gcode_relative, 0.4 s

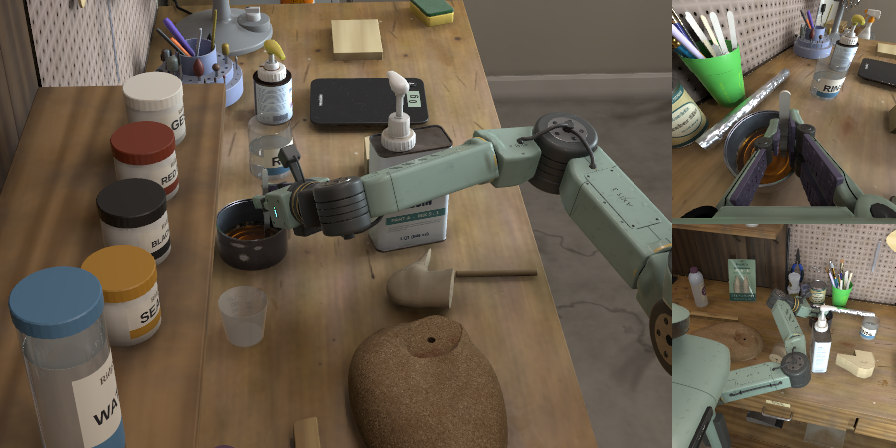R 781 -382 991, 42 -77 -48, -88 -48 1, 8. Base. Camera 760 1036 1980, -5 -81 -59, -100 6 0

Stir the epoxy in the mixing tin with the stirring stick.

G91 G1 X35.3 Y-8.2 Z-0.2 A0.0 B0.0 C0.0 S0.0
